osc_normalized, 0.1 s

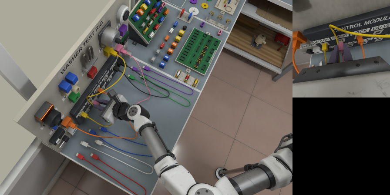R 877 286 154, 79 22 -57, 27 -96 0, 16. Camera 544 465 1095, 21 -34 -92, -72 -69 9

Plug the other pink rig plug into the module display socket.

[0.006, -0.001, -0.009, 0.000, 0.000, 0.000, 1.00]
